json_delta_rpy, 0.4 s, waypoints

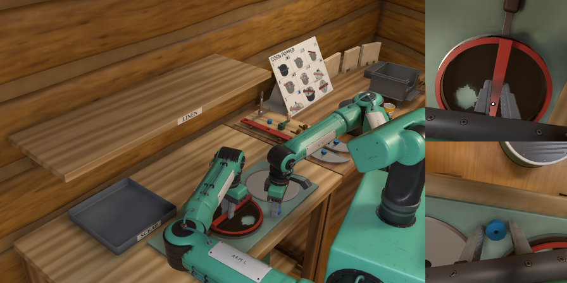R 415 -304 26, 0 0 -100, -14 99 0, 41. L 538 -185 49, 0 0 -100, 98 -20 0, 15. Base. Camera 47 826 1010, 41 -75 -52, -87 -49 1

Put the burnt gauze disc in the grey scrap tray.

{"right": {"position": {"x": 4.0, "y": 2.8, "z": 28.9}, "rotation": {"roll": 0.2, "pitch": -2.2, "yaw": 0.2}, "grip": 0.36}, "left": {"position": {"x": -6.0, "y": 32.5, "z": 47.3}, "rotation": {"roll": 0.0, "pitch": 0.1, "yaw": 0.0}, "grip": 0.08}, "base": {"forward": -0.1, "left": 0.1, "turn_left": 0.0}}
